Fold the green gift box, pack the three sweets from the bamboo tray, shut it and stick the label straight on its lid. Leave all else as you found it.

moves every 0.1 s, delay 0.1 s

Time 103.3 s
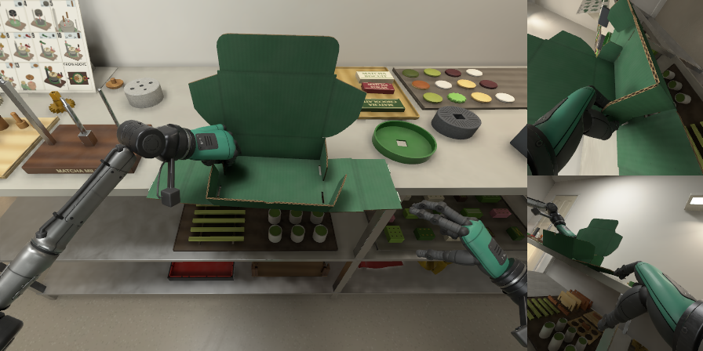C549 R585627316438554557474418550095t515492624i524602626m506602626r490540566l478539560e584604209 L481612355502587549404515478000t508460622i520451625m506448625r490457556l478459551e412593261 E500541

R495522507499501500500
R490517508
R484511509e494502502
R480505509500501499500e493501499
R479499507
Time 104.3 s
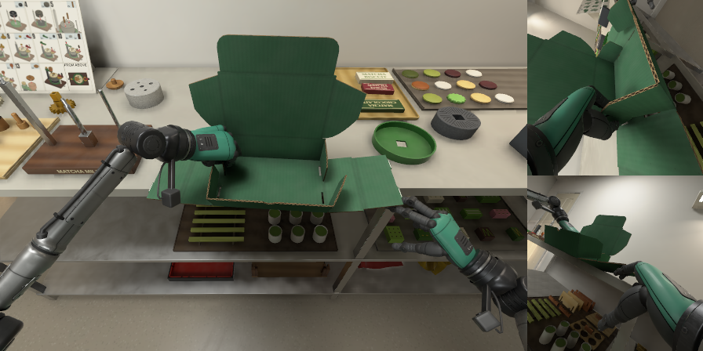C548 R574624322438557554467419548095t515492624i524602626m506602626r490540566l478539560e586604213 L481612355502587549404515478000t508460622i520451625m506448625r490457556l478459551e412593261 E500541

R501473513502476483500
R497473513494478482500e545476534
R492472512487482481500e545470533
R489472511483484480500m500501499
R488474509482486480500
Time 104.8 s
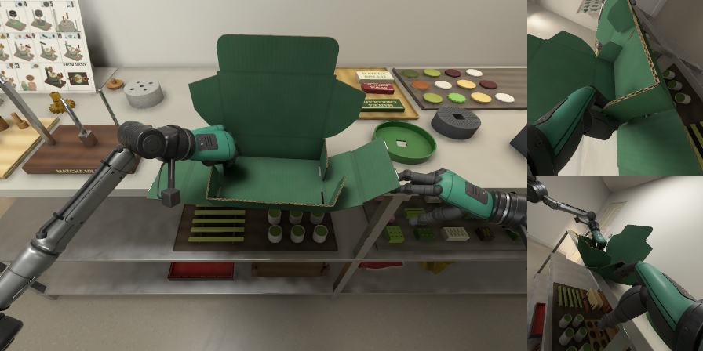C549 R573609326444580524428440534094t515492624i524602626m506601626r490540566l478539560e608591231 L481612355502587549404514478000t508460622i520451625m506448625r490457556l478459551e412593261 E500541

R486477506482496480500 L498517501
R484479503482505479500
R481481500483511478500
R480483500484514478500
R480485500484515479500
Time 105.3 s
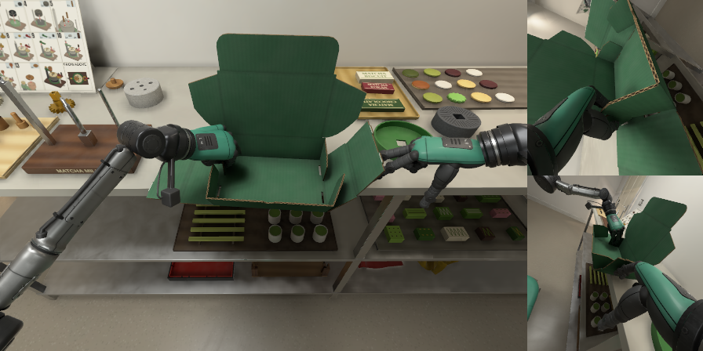C549 R568599326475597496414479546095t515492624i524602626m506602625r490540566l478539560e618577241 L481612355502587549404514478000t508460622i520451625m506448625r490457556l478459551e412593261 E500541

R480488501486516481500m501501500
R482493500495521488500
R482499499505526495500
R483504498510528498500
R482506499511528499500m500502500e502504484
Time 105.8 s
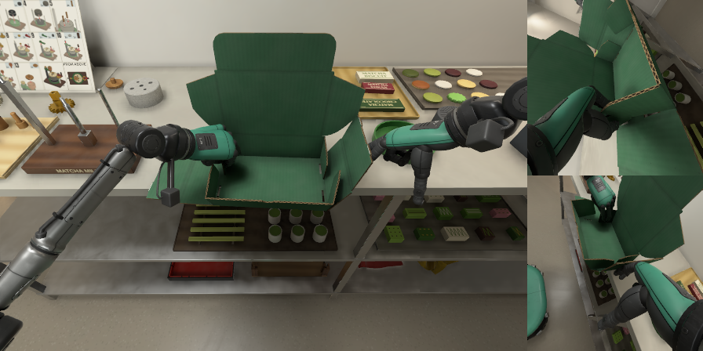C549 R560594324497599487435508575094t515492624i524602626m506601625r490540566l478539560e620570247 L481612355502587549404514478000t508460622i520451625m506448625r490457556l478459551e412593261 E500541

R481507499511528499500e496511490
R480507499511528499500i501502499m499500500
R480507499511528498500i501502499m500499500
R480507499510529498500
R480507500510529498500i501502500
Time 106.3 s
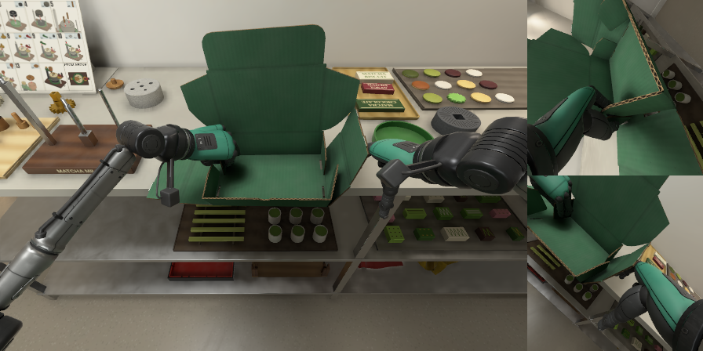C548 R551597324498600510481490598095t515492624i523601625m506603625r490540566l478539560e618576242 L480612355502587549404514478000t508461623i520451625m506449624r490457556l478459551e412593261 E500541

R479508500511528498500i501501500
R478508499512526500500
R478508498514524503500
R479508500516521506500i500499500
R480507505517517508500i499499500
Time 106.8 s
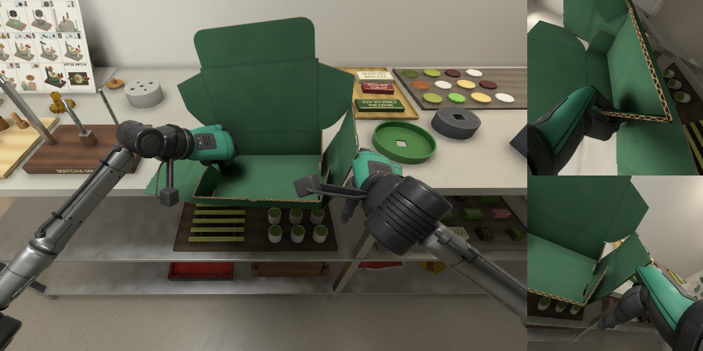C548 R542598323503594533531468590095t515492624i524603625m507602625r490540566l478539560e602592247 L480612355501587549404514478000t507463623i520453624m506450624r490457556l478459551e412593261 E500541

R487503518518504509500e497504493
R493499529519491509500e520488490
R497498525514484504500
R495499513507482499500t507502501
R491500508502482495500t510503502
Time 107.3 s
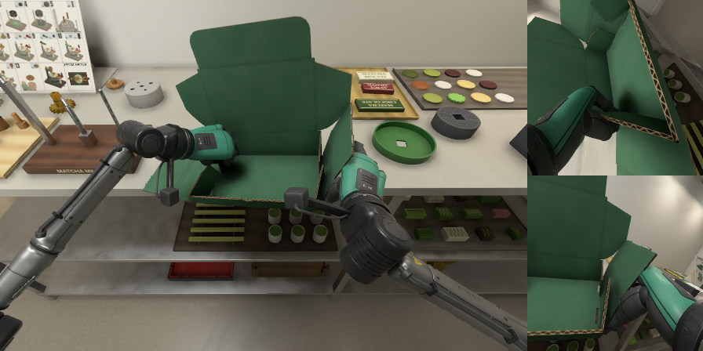C548 R535596332485578561536447577096t508489623i523602625m507602625r490540566l478539560e607589242 L480612355501587549404514478000t507463623i520453624m506451623r490457556l478459551e411593261 E500541

R489501507498483492500t510504502
R489503507494485490500t510504502i503499501
R488507508490487489500t510504501i503498501
R487509509486489488500t508502501i505495502
R486510509484490487500t503501500i506497501m500499500
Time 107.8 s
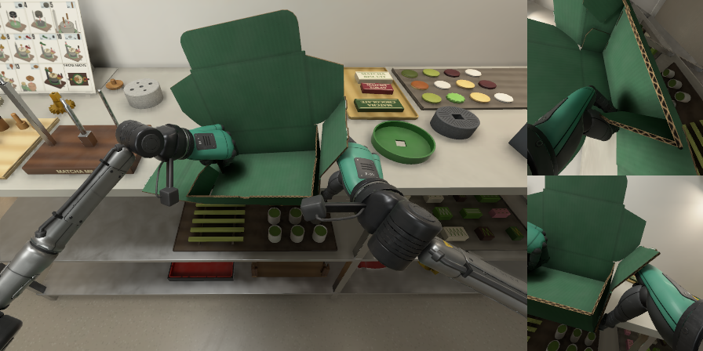C548 R532596334483583552508448585096t517494625i518608623m506602625r490540566l478539560e611583247 L479612355501587549404514477000t507465624i520453624m506453622r490457556l478459551e411593261 E500541

R486512508482491487500t498504501i506495502m500497500r500500499l501500499
R486512508480493486500t495498499i507494502m501500500r500500499l501500500e482499535
R487507507476495485500i509493502m501501500r499500500e475498543
R488501507473496484500i510496502r500500501
R489497508471493485500i511495502
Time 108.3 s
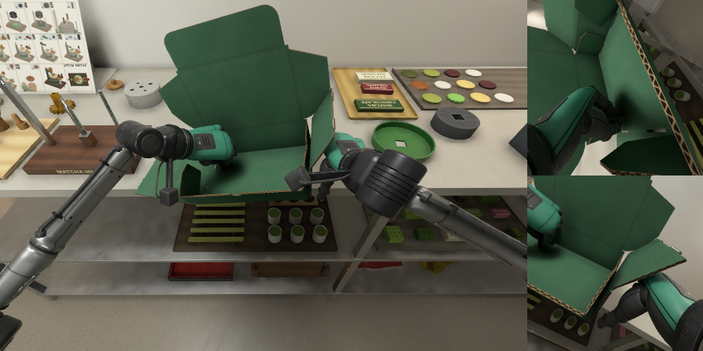C548 R531597336496595529496470595094t516494625i516604624m505600625r490540566l479539559e606582260 L479613356500587550404513477000t507467624i520454624m506455621r490457556l478459551e411593261 E500541

R490495509472490487500i512497501
R490497506480490491500i513497500
R489502503i513500499 Lt511464485m499506496
R489505501i514503498
Ri515506497
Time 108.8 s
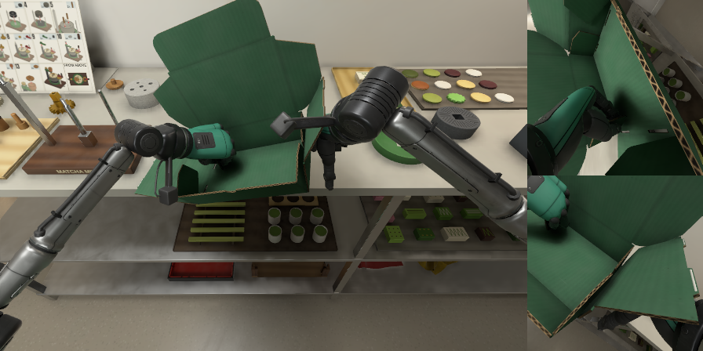C548 R531594338510600500489501599093t515492624i518598626m506602625r490540567l479539560e597578274 L479612356500587550404514477000t508469625i520455624m506456621r490457556l478459551e411593261 E500541

R489505501i516507496
R494505499495494500500i516509495
R499505498495493502500i517508495
R503505497496493504500i515507497
R506504496497492505500i515504498
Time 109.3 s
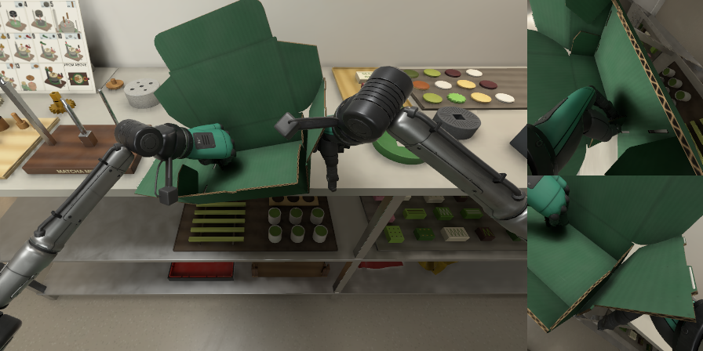C549 R533594337509600498487503599094t515492624i522601624m506602625r490540567l479539560e599578272 L479612356501587549404514477000t508469625i520455624m506456621r490457556l478459551e411593261 E500541

R508503496499491507500i513502499
R509503497500491508500i510501500
R511503497500492509500i509501500
R513502497500493510500i505502500
R514503497501493510500i503504499
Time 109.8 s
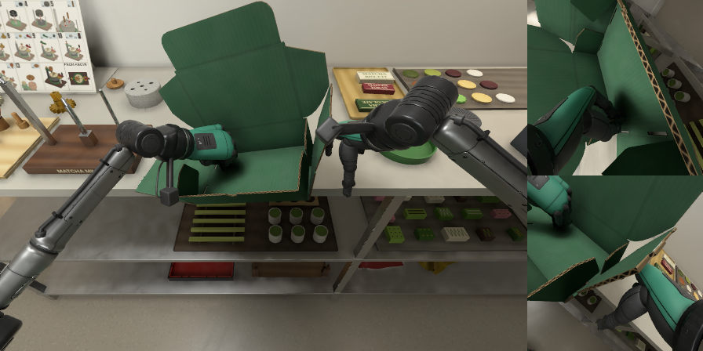C549 R540596334497600498477501597094t515492624i533600625m506602625r490540567l479539560e611576260 L480613355501587549404514477000t508468624i520455624m507456621r490457556l478459551e412593261 E500541

R514503498502493510500i500506499
R515503497502493510500i499506499
R517503497502494510500i498504499e520484473
R519503496502496508500i497501500e519481474
R521503496501497506500i497500500e518478476
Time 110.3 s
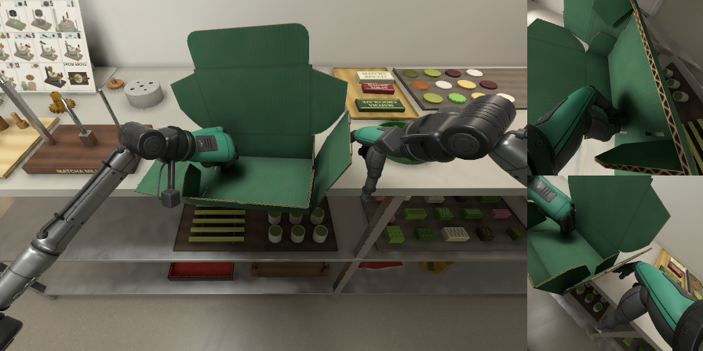C549 R547597332480598500467493594096t515492624i531605624m506602625r490540567l479539560e621570246 L480613355500587549403513477000t507467624i520455624m507455621r490456555l478459551e412593261 E500541

R523503494501498505500i497499500e517474475
R524502493501498503500i495497501
R515501496500499502500
R506501500i497498501
R501501502
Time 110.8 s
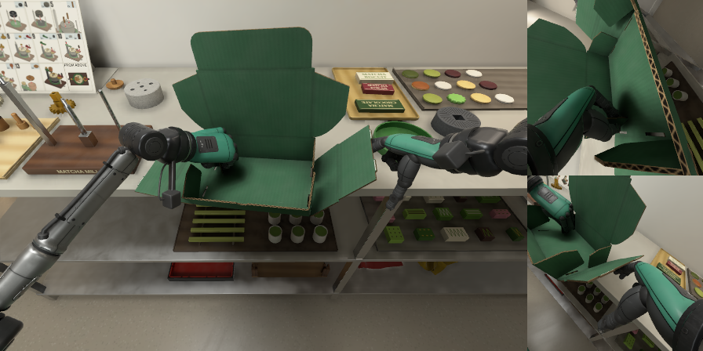C548 R556598329474597502465489593095t515492624i525603625m506602625r490540567l479539560e627559237 L480614355499587549403512477000t507467624i520455623m507455621r490456555l478458551e412593261 E500541

hold
hold
Re498507500
Re494519499
Re489530498
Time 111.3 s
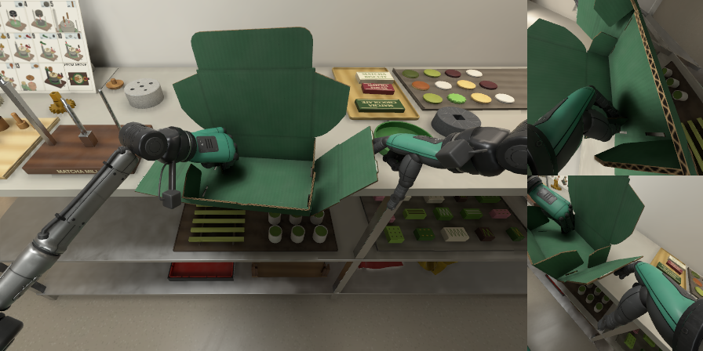C549 R557597329474596501465489593095t515492624i524602626m506602625r490540567l479539560e627560237 L480614355499587549403512477000t507468624i520455623m507455621r490456555l478458551e412593261 E500541

Re485535497
Re482536498
Re480536499
Re478534500
R500501501e484522500
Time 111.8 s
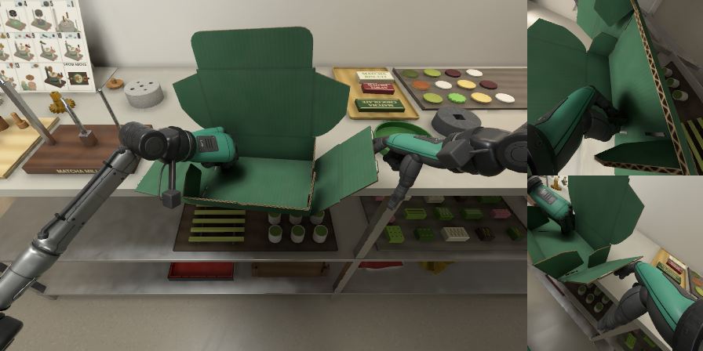C549 R557597329473596501465489593095t515492624i524602626m506602625r490540567l479539560e619577236 L480613355499587549403512477000t507468624i520455623m507455621r490456555l478458551e412593261 E500541

Re493509500
hold
hold
hold
R522500498
R541496494501499499500
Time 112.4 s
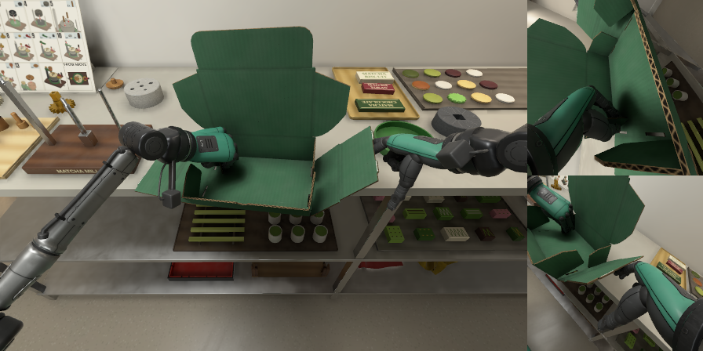C549 R557597328473596501465489593095t515492624i524602626m506602625r490540567l479539560e616582234 L480613355499587549403512477000t507467624i520455623m507455621r490456555l478458551e412593261 E500541

R531479494504496494500 L502512500497501500500
R507461498507492489500 L502512500498501501500
R486453503509490486500 L501513500498501501500
R473456506509490487500 L501513500498501501500
R461469509507492491500e499486540 L501513500497500502500
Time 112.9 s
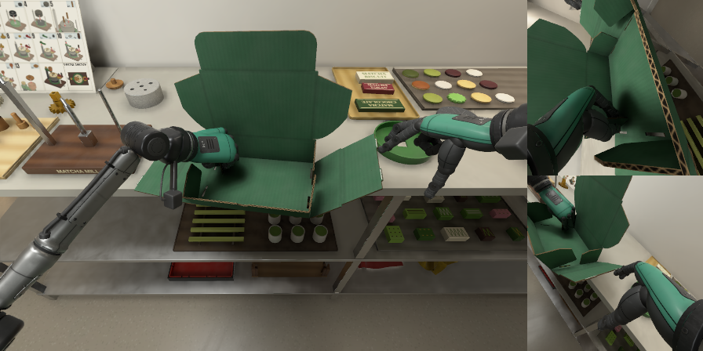C549 R564581327489599510453486587095t515492624i524602626m506602625r490540567l479539560e622571239 L480614355496587550403509478000t507468624i520456623m507455621r490456555l478458551e412593261 E500541

R452482513506494495500e486502545 L501513501497500502500
R447490515505495497500 L501513501498501502500
R445492515505496497500 L501514501498501502500
R445493515505496497500
R445494516505496498500
